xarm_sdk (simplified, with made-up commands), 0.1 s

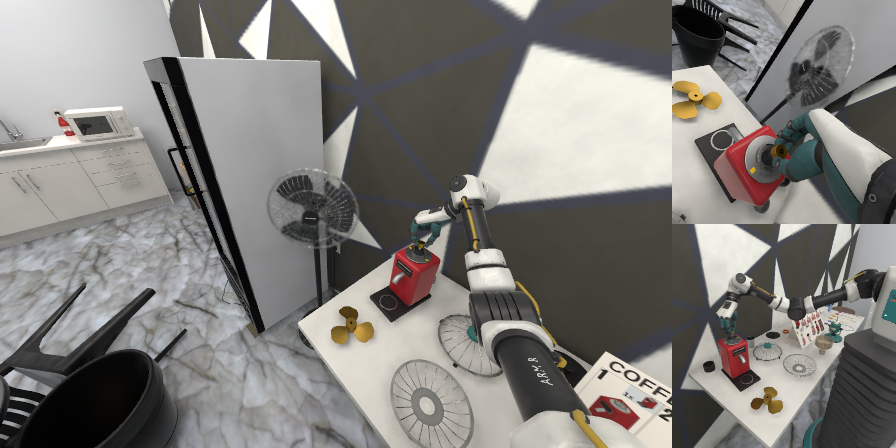R 571 -436 261, 1 0 -100, 72 69 0, 13, tips 15 31 124, 24 60 125, 6 59 125, -10 43 56, -22 41 51. Base. Camera 83 -27 725, 80 -20 -57, -24 -97 0
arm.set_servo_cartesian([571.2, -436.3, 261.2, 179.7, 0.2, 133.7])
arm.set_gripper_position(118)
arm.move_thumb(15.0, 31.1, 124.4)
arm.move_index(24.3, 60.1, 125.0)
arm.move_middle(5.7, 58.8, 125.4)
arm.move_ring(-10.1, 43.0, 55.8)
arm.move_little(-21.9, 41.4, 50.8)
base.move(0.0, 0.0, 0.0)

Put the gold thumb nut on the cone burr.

arm.set_servo_cartesian([571.0, -436.1, 251.3, 179.8, 0.1, 127.9])
arm.set_gripper_position(0)
arm.move_thumb(17.0, 49.0, 118.3)
arm.move_index(22.2, 51.0, 121.9)
arm.move_middle(5.6, 50.2, 121.6)
arm.move_ring(-10.2, 42.6, 55.9)
arm.move_little(-21.3, 40.9, 51.1)
base.move(0.1, 0.0, 0.0)
